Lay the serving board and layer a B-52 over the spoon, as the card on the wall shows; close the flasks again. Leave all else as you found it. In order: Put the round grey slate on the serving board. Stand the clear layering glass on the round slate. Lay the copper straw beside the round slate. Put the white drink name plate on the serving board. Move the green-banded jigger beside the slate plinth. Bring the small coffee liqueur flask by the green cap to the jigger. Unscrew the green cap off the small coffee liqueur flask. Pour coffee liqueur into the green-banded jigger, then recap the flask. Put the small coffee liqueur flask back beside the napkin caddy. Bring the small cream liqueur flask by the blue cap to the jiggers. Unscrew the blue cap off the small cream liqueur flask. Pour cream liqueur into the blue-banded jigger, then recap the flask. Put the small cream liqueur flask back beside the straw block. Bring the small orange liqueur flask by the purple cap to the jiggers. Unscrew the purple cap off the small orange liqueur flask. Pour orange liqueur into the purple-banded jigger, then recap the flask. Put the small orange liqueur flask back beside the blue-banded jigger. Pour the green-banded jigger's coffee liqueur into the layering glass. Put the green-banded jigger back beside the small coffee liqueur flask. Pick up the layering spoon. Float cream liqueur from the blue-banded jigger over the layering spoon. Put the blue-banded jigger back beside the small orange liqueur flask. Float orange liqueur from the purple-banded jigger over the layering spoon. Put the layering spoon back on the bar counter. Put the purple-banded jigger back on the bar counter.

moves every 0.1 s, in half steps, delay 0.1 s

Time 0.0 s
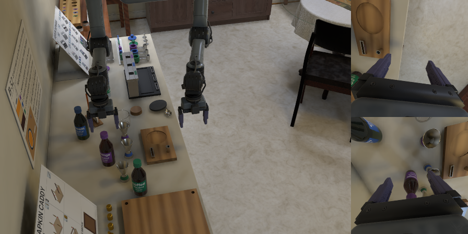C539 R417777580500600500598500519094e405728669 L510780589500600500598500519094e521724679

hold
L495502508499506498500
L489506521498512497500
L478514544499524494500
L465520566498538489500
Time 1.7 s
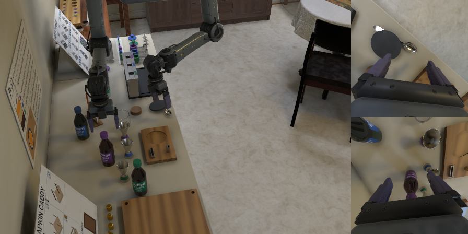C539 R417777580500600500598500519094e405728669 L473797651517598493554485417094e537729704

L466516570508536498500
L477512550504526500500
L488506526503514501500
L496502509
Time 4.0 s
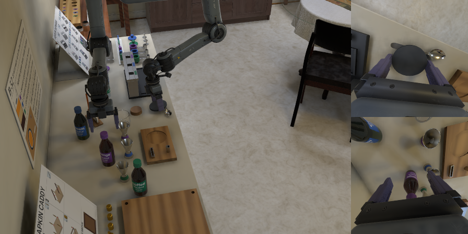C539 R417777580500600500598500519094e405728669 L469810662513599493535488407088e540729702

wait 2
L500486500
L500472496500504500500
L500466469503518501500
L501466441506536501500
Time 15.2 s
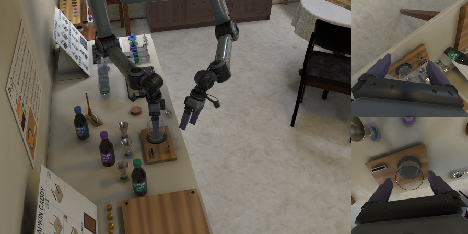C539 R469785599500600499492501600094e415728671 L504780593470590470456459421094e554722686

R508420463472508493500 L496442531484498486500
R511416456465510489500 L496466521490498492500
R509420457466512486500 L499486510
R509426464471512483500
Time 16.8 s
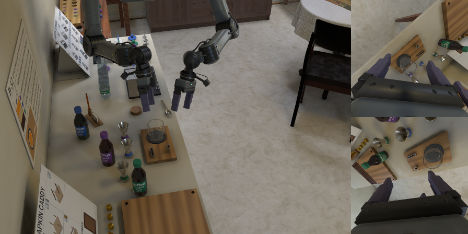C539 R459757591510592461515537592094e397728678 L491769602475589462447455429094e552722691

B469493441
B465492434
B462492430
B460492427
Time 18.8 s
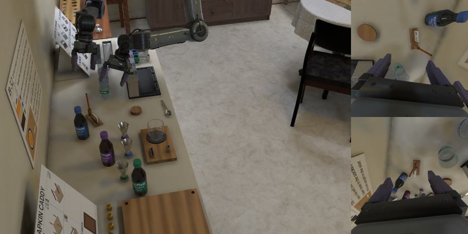C539 R382757665485592463567537564094e384728772 L415769655457589484415455475094e517722690

L485506495514482508460
L469512491524468513460
L458516486535454519460
L450518484541446522460
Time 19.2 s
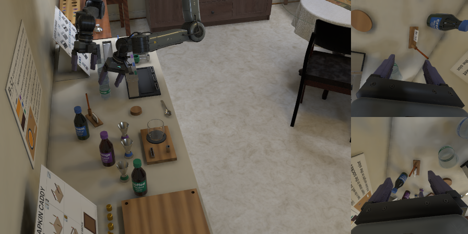C539 R382757665485592463567537564094e384728772 L408771653452587490428454447061e511724693

L450520484545444519471
L450520484549444519500
L449518482551446518500
L452516483551448514500e432500516
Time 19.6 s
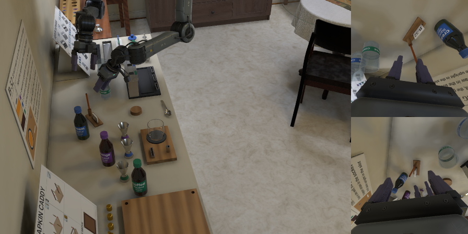C539 R382757665485592463567537564094e384728772 L397776649442581499465474410032e497726698

L456514485547454511500e437496513
L468512489533468508500
L481506493519480505500
L492504495511490503500
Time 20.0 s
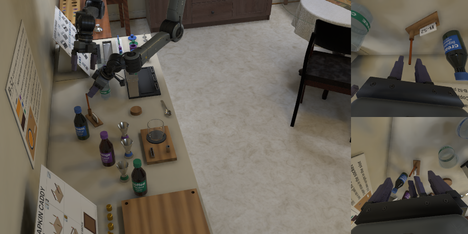C539 R382757665485592463567537564094e384728772 L390778646436577504492499400032e487725699

L497502499
hold
hold
L494510501
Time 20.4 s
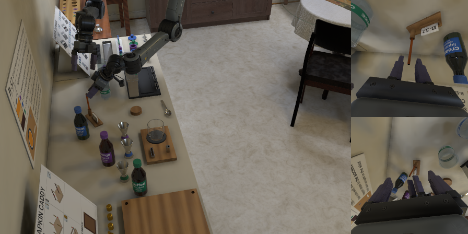C539 R382757665485592463567537564094e384728772 L389779646436576505493500400032e487725699

L484520501
L471534502
L462544502500498500500
L469538503
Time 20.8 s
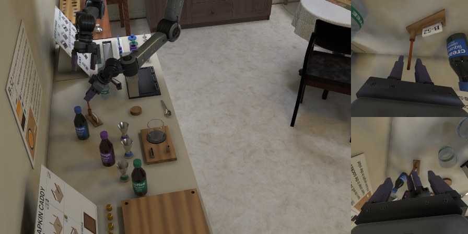C539 R382757665485592463567537564094e384728772 L384786647436577505493501400032e483723697

L479524501
L493512500
hold
hold
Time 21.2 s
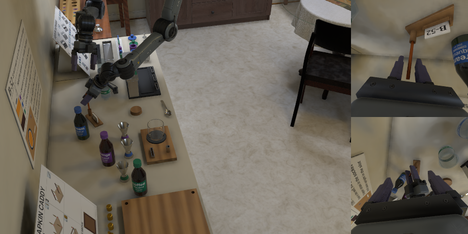C539 R382757665485592463567537564094e384728772 L381789647436577504494500400032e481722696

L500500500500500500474
hold
hold
hold
hold
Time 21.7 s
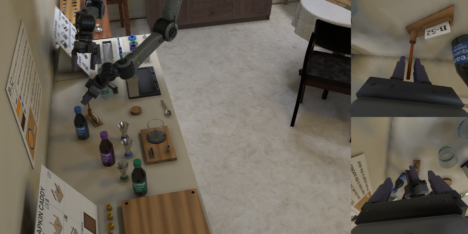C539 R382757665485592463567537564094e384728772 L381789647436577504494500400012e481722696

hold
hold
hold
L500486500
L500468500
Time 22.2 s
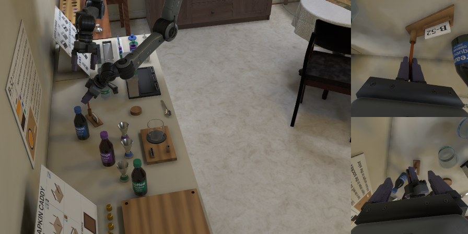C539 R382757665485592463567537564094e384728772 L381789647436577505494501400010e481722696

L503450498
L508438490499496498500
L528446466499488498500
L552460443501480497500
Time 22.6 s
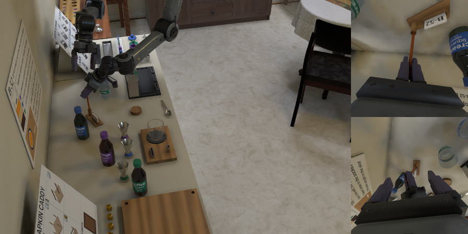C539 R382757665485592463567537564094e384728772 L382777645436577502496500400010e483723698

L566468429501474497500e521506504
L567468426501472497500
L567470426501470497500
L571472424500470496500
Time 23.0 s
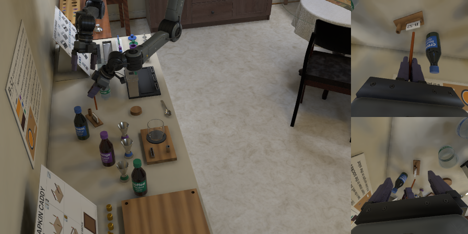C539 R382757665485592463567537564094e384728772 L397770630439578490516500401010e488724697

L574476426501472497500
L573478427499472498500
L574480429499470498500
L576484430500470500500
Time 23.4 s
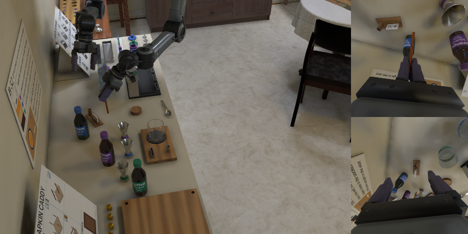C539 R382757665485592463567537564094e384728772 L413764613444579477538500407010e493724695

L579488430500470500500
L580490432499470498500
L582494435499470498500e521498492
L585498436500472500500
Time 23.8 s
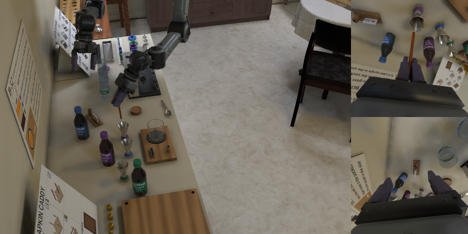C539 R382757665485592463567537564094e384728772 L431762598451580464558499419010e498724692

L587506439498472501500
L589510443498470501500
L589516450498470501500
L590522452498472501500
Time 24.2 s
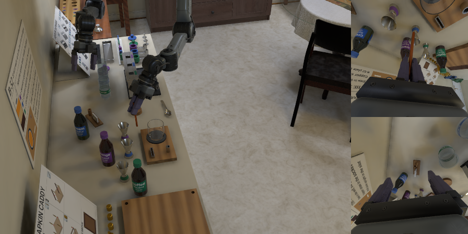C539 R382757665485592463567537564094e384728772 L451763585459579454575500434010e505723691

L592528455497472502500
L593532460497474502500
L588536467497476502500
L581538471497478502500
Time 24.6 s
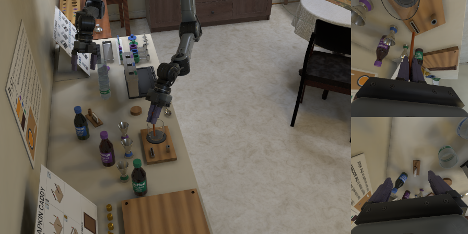C539 R382757665485592463567537564094e384728772 L471770575468577445587500450010e512723690

L552536482498484501500
L523528491
L505514497
hold
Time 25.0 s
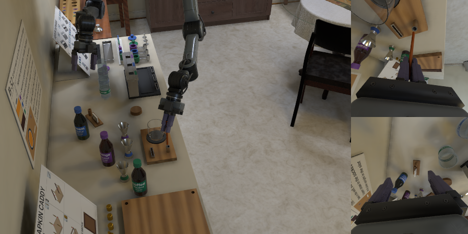C539 R382757665485592463567537564094e384728772 L481777572473577442591500458010e514722690

hold
L498502501
L499506503
L501508506
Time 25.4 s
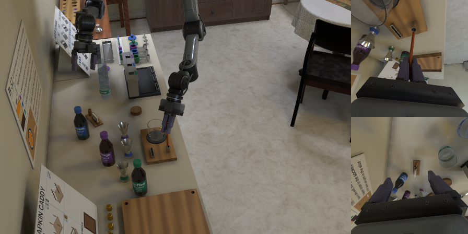C539 R382757665485592463567537564094e384728772 L481778572473577442591500458010e514723690

L500508504
L499508503
L500510500
L500512500
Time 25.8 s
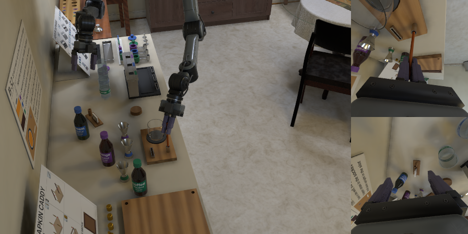C539 R382757665485592463567537564094e384728772 L481780572473577442591500458010e514723690

L500510500
L500510500
L500510500
L500508500
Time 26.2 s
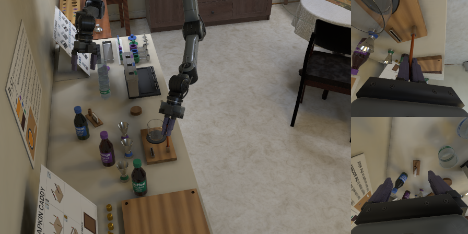C539 R382757665485592463567537564094e384728772 L481782572473577442591500458010e514723690

L500508500
L500510500
L500510500
L500510500
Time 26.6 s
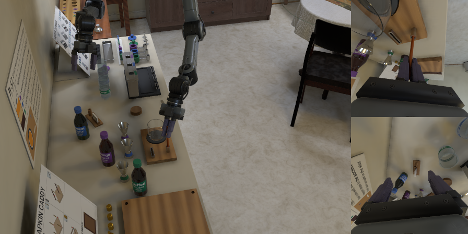C539 R382757665485592463567537564094e384728772 L481784572473577442591500458010e514722690

L500510500
L500510500
L500508500
L500506500
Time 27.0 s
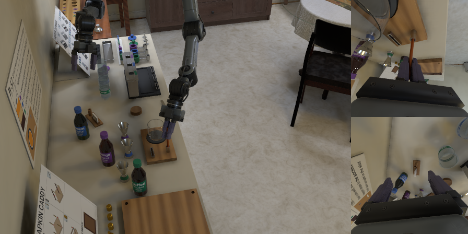C539 R382757665485592463567537564094e384728772 L481786572473577442591500458010e514722689

L500504500
L500502500
hold
hold
L500500500500498500521
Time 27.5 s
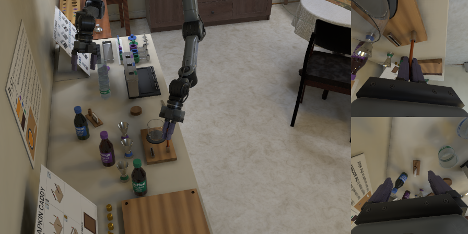C539 R382757665485592463567537564094e384728772 L481787572473577442591500458010e514722689

hold
hold
hold
hold
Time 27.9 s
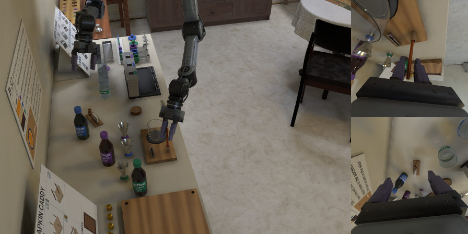C539 R382757665485592463567537564094e384728772 L481787572474577441591500459031e513722689

hold
hold
hold
hold
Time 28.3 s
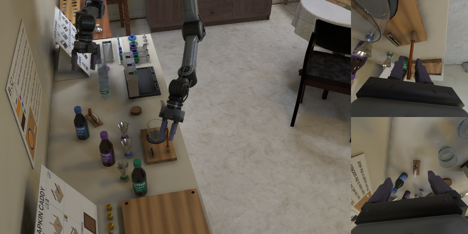C539 R382757665485592463567537564094e384728772 L481787572474577441591500459031e513722689

hold
hold
hold
L504488510
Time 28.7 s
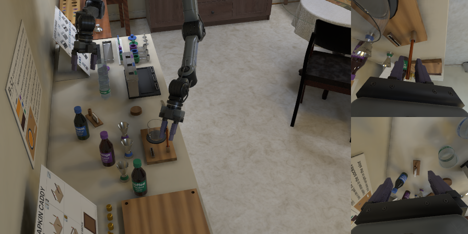C539 R382757665485592463567537564094e384728772 L481787572474577441591500459031e513722689

L510474520
L515458533
L523448545500498500500
L542464554508484505500
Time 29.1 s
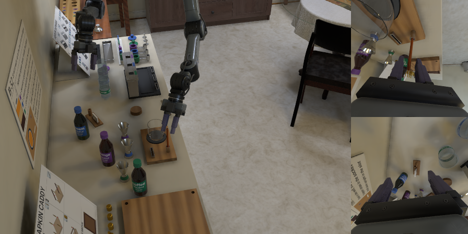C539 R382757665485592463567537564094e384728772 L484778579474577441592500460031e517725698

L560486555515470509500
L552496543514472508500
L534498528509480506500
L515500512
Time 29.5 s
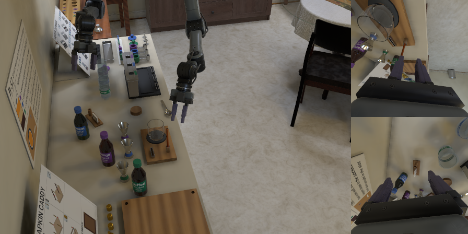C539 R382757665485592463567537564094e384728772 L495776589480580444597509478031e517728708

hold
L502500499
hold
B501500501
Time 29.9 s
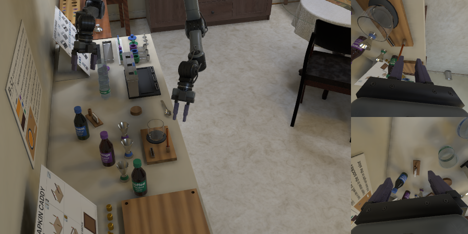C539 R382757665485592463567537564094e384728772 L495776589480580444597509479031e517728708

B504501506
B509503517
B515505529
B521507540
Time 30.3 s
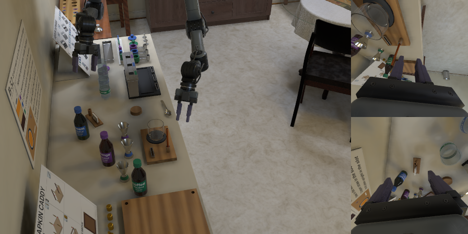C539 R386757658487592462564537567094e383728765 L503776588483581443598509484031e518728707

B526509550
B531510559
B534512566
B537513570
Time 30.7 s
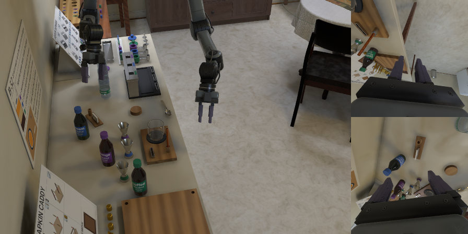C539 R404757633493592461551537578094e382728738 L531776585493580441600509501031e525728705

L502500499502498499500 B538513573
B539514575
L500500500500500500500 B539514575
B537513572
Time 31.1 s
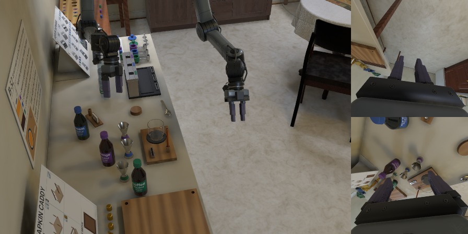C539 R432757607503592460532537587094e387728703 L567776588508581442596509525031e534728704

B535512568
B532511562
B528510553
B523508544
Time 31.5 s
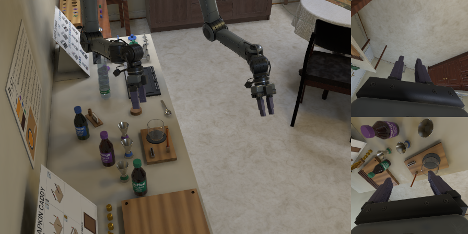C539 R461757590510592461515537592094e397728676 L596776598519581444590509543031e541728705

B518506534
B511504523
B504502511
hold
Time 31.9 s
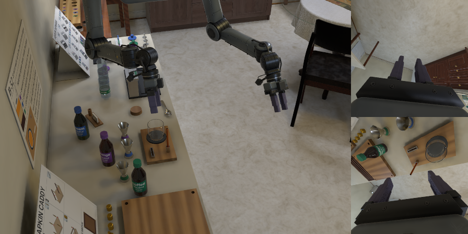C539 R473757585513592462507537593094e403728666 L608776603523581446586509550031e544728706

hold
hold
L500500500
hold
hold
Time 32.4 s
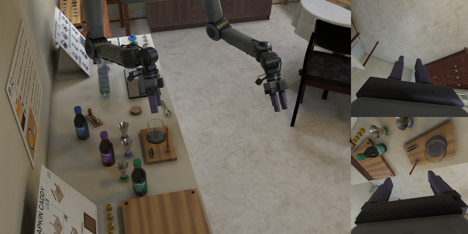C539 R472757585513592462508537593094e403728667 L607776604523581446586509549031e544728706

R491504505502512496460
R481508514507526493460
R466516525513544487460
R455522534517564482500
